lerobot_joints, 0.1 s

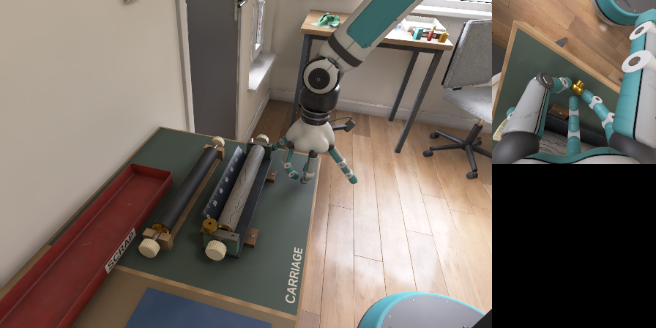R joints 9 48 100 0 32 -80, 590 -80 26, 0 0 -100, 33 94 0, 23, tips 0 -20 146, 111 -36 131, 12 16 147, -11 15 146, -107 -35 134. Torso joints 727. Base. Camera 585 516 495, 19 -77 -61, -96 -27 4
{"j1.pos": 8.7, "j2.pos": 47.8, "j3.pos": 100.4, "j4.pos": 0.3, "j5.pos": 31.5, "j6.pos": -79.6, "grip.pos": 15, "thumb_x.pos": 0.0, "thumb_y.pos": -20.0, "thumb_z.pos": 145.9, "index_x.pos": 110.6, "index_y.pos": -36.1, "index_z.pos": 131.3, "middle_x.pos": 11.5, "middle_y.pos": 16.1, "middle_z.pos": 146.6, "ring_x.pos": -11.1, "ring_y.pos": 15.0, "ring_z.pos": 145.9, "little_x.pos": -107.4, "little_y.pos": -34.9, "little_z.pos": 134.1, "t1.pos": 727.0, "forward.pos": 0.0, "left.pos": 0.0, "turn_left.pos": 0.0}

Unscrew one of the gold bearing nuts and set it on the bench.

{"j1.pos": 8.7, "j2.pos": 45.3, "j3.pos": 101.2, "j4.pos": 0.3, "j5.pos": 33.3, "j6.pos": -79.7, "grip.pos": 13, "thumb_x.pos": 0.0, "thumb_y.pos": -18.7, "thumb_z.pos": 145.3, "index_x.pos": 109.0, "index_y.pos": -35.3, "index_z.pos": 132.9, "middle_x.pos": 10.9, "middle_y.pos": 14.6, "middle_z.pos": 145.8, "ring_x.pos": -11.0, "ring_y.pos": 14.6, "ring_z.pos": 145.7, "little_x.pos": -109.4, "little_y.pos": -35.0, "little_z.pos": 132.3, "t1.pos": 727.1, "forward.pos": -0.1, "left.pos": 0.0, "turn_left.pos": 0.0}
